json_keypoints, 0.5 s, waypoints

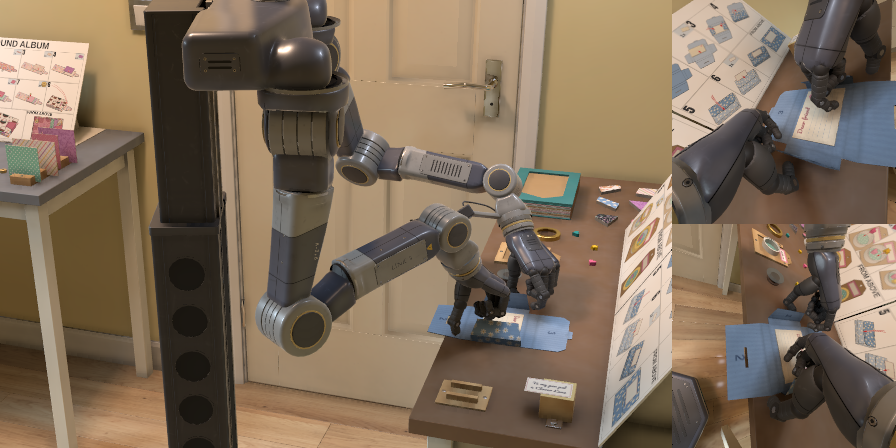R 372 -19 17, -8 -5 -100, 82 57 -10, 40, tips 15 7 119, 16 80 120, 6 44 74, -10 40 66, -21 39 60. L 483 66 9, -2 -11 -99, -42 90 -9, 24, tips 17 -20 107, 16 -74 108, 6 -43 74, -10 -40 66, -21 -39 59. Base. Camera 100 -1560 857, 2 92 -38, 100 -2 -1
{"right": {"points": [382.2, -12.4, 136.2, 347.6, -35.8, 19.7, 396.9, -1.5, 13.8], "thumb": [15.2, 6.7, 119.4], "index": [15.8, 80.5, 119.7], "middle": [6.1, 43.6, 74.4], "ring": [-9.8, 40.4, 66.2], "little": [-21.5, 39.2, 59.7]}, "left": {"points": [485.5, 79.2, 127.9, 474.2, 86.3, 6.7, 492.6, 46.7, 10.6], "thumb": [16.5, -19.7, 106.6], "index": [16.4, -73.7, 107.5], "middle": [6.1, -43.3, 74.1], "ring": [-9.7, -40.1, 66.4], "little": [-21.4, -39.1, 59.3]}, "base": [0.0, 0.0, 0.000]}

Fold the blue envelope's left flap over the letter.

{"right": {"points": [382.6, -13.4, 129.4, 344.5, -39.9, 14.2, 396.6, -3.5, 6.4], "thumb": [15.3, 6.6, 119.4], "index": [14.8, 88.0, 121.6], "middle": [6.9, 43.6, 74.6], "ring": [-9.9, 39.9, 65.5], "little": [-21.1, 39.1, 59.0]}, "left": {"points": [483.0, 73.3, 126.7, 479.2, 85.3, 5.4, 492.2, 43.8, 8.7], "thumb": [16.4, -19.7, 106.6], "index": [16.1, -73.5, 107.4], "middle": [6.1, -43.3, 74.2], "ring": [-9.7, -40.1, 66.5], "little": [-21.3, -39.1, 59.3]}, "base": [0.1, 0.0, 0.000]}
